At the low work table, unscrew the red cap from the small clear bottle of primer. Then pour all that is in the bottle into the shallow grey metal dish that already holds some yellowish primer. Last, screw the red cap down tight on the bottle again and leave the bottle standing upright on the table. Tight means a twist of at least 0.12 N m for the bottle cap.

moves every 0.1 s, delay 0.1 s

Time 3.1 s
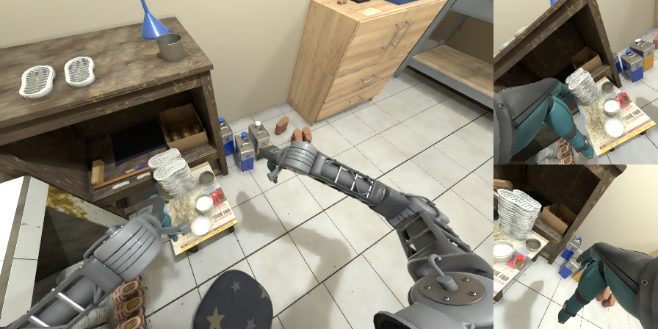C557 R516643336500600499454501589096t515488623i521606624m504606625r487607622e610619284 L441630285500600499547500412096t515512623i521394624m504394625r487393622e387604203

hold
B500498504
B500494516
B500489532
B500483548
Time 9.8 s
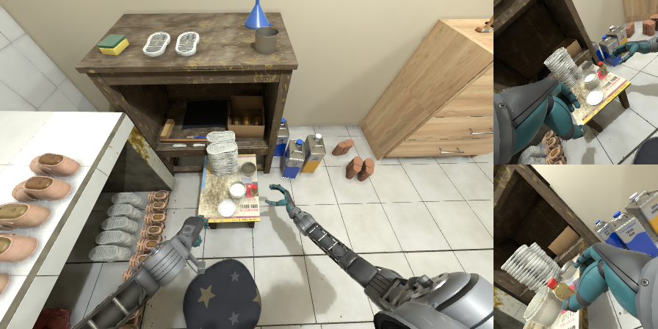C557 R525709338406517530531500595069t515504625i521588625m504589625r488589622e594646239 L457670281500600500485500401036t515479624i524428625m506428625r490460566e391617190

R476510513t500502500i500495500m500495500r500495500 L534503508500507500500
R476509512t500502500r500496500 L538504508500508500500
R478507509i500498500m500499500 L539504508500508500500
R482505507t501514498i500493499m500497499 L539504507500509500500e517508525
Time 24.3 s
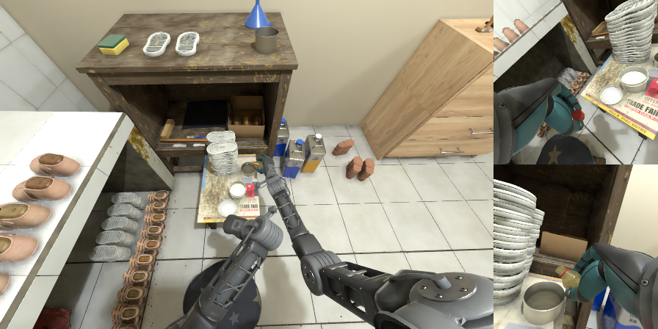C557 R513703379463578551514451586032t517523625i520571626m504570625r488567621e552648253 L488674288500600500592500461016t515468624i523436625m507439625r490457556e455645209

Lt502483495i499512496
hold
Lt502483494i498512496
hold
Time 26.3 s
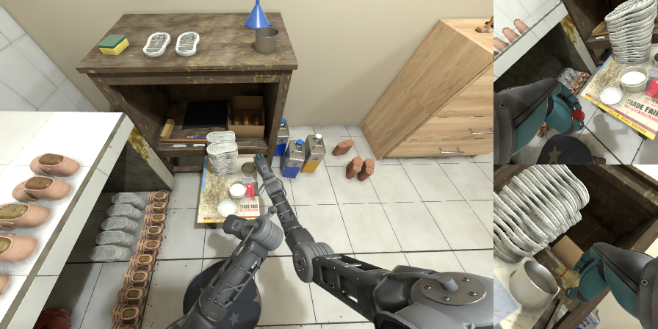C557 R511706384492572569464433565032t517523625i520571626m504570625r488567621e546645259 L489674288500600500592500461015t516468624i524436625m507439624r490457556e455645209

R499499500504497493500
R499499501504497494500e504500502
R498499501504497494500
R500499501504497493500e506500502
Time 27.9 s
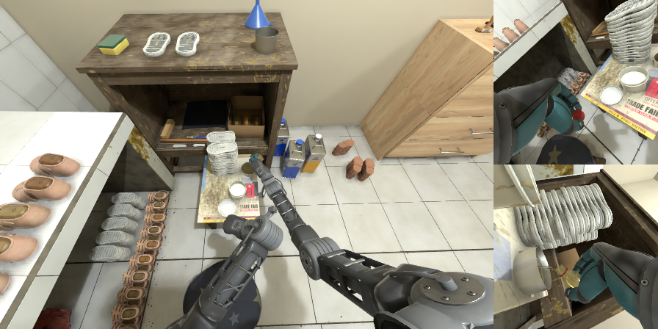C557 R509703385504554584429443541032t517523625i520571626m504570625r488567621e552646262 L488674288500600500592500461015t516468624i524436625m507439624r490457556e455645209

R496497500506496490500
R496497499506496490500
R496498499506496490500
R497498499506496490500
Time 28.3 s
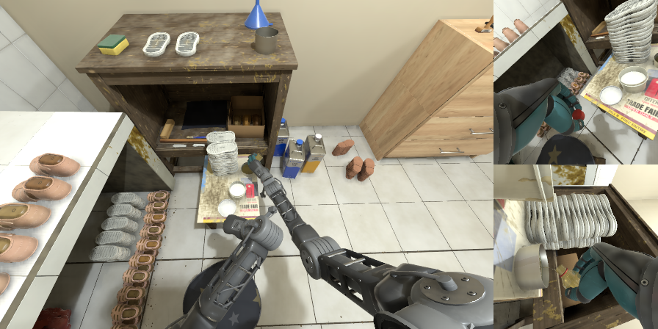C557 R508702385506546588419450532032t517523625i520571626m504570625r488567621e553646262 L489674288500600500592500461015t516468624i524436625m507439624r490457556e455645209

R497498500506496490500
R498498500504496492500
R498499500503497494500
hold
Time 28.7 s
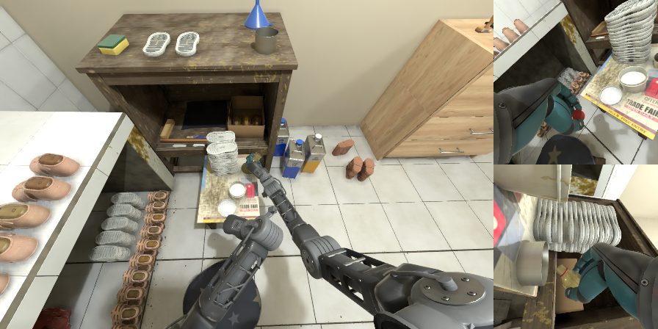C557 R507701385507538592412459523032t517523625i520571626m504570625r488567621e553646263 L489674288500600500592500461015t516468624i524436625m507439624r490457556e455645209

hold
hold
hold
hold
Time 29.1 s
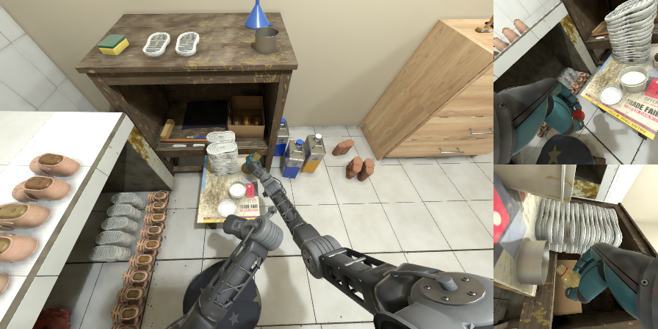C557 R507701385507537593410461522032t517523625i520571626m504570625r488567621e554646263 L489674288500600500592500461015t516468624i524436625m507439624r490457556e455645209

hold
hold
hold
hold
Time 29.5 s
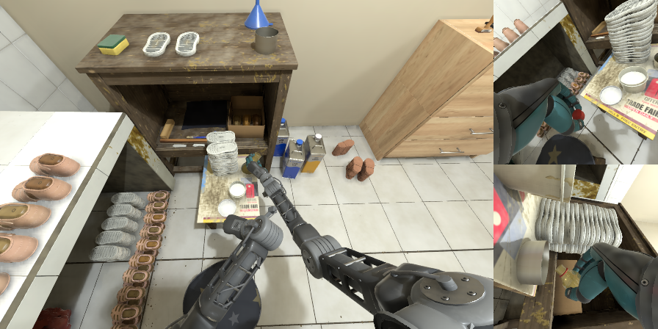C557 R507701385507537593411461522032t517523625i520571626m504570625r488567621e554646263 L489674288500600500592500461015t516468624i524436625m507439624r490457556e455645209

R500500499
hold
hold
hold
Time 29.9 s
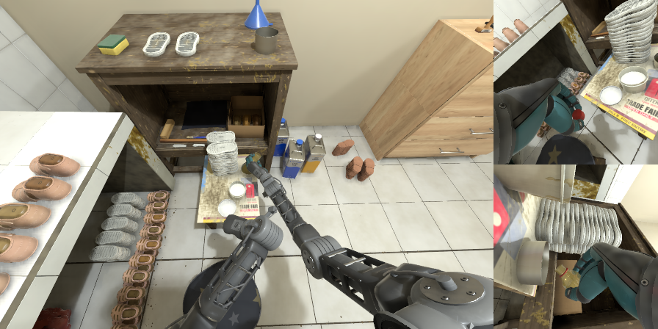C557 R507701384507537593411461522032t517523625i520571626m504570625r488567621e554646262 L489674288500600500592500461015t516468624i524436625m507439624r490457556e455645209

hold
Re507500503
Re513500505
R500500500500500499500e515500506
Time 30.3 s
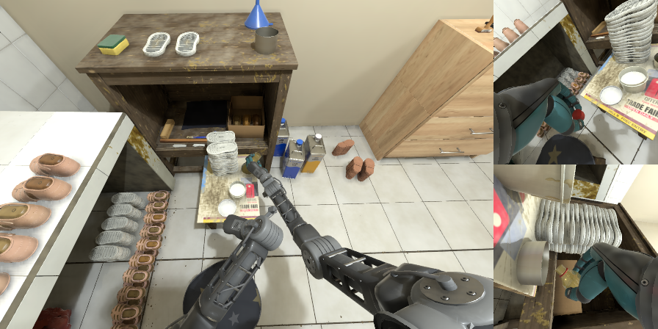C557 R506701384507537593411461522032t517523625i520571626m504570625r488567621e555646263 L488674288500600500592500461015t516468624i524436625m507439624r490457556e455645209

Re513500505
Re512499506
R500500500e512499507
Re512498507
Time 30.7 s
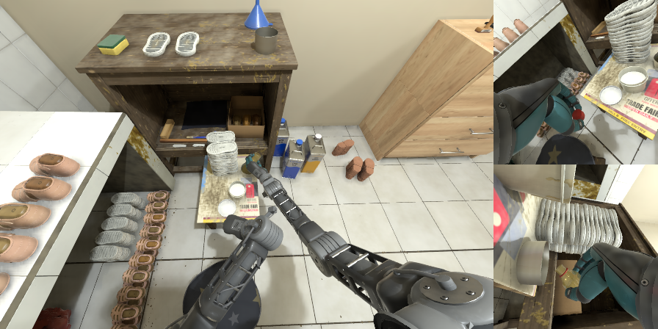C557 R506701384507537593410462522032t517523625i520571626m504570625r488567621e560646265 L489674288500600500592500461015t516468624i524436625m507439624r490457556e455645209

Re512498508
Re511497508
Re511497509
Re511496509
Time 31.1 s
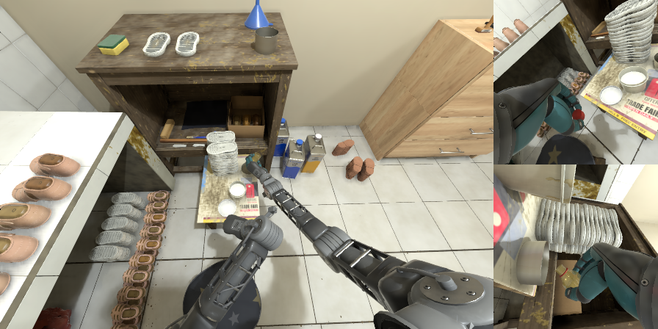C557 R506701384507537593410462522032t517523625i520571626m504570625r488567621e565645268 L489674288500600500592500461015t516468624i524436625m507439624r490457556e455645209

Re511496510
R500499501e510495510
Re510495511
Re510494512
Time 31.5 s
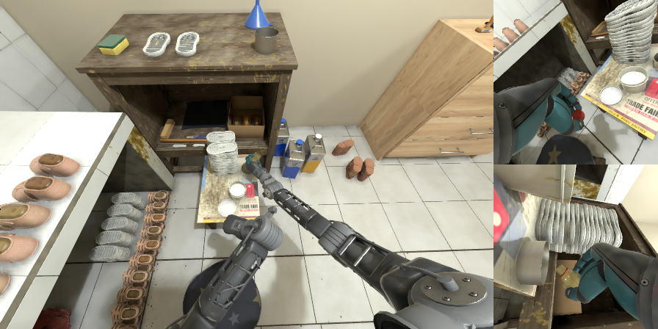C557 R506701384507537593410462522032t517523625i520571626m504570625r488567621e569643272 L489674288500600500592500461015t516468624i524436625m507439624r490457556e455645209

R501500500499501503500
R502501500497503506500
R504503500494505511500
R504503500492506514500e501500500
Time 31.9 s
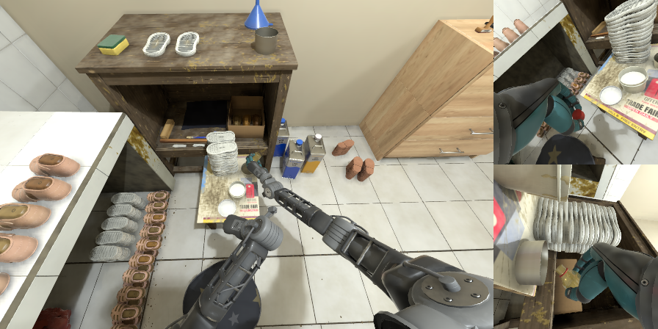C557 R507701384507539592412459524032t517523625i520571626m504570625r488567621e571642274 L489674288500600500592500461015t516468624i524436625m507439624r490457556e455645209

R505503501491506516500e501500499
R506503502491506516500e500501498
R506504501490507516500e498503496
R505504500490507516500
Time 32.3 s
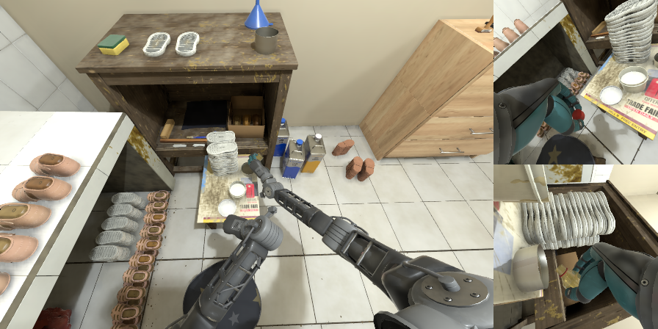C557 R509703385505551586425445537032t517523625i520571626m504570625r488567621e571642274 L489674288500600500592500461015t516468624i524436625m507439624r490457556e455645209

R503503499490507517500
R504503500491507517500
R504503500491507517500
R504503499491507516500
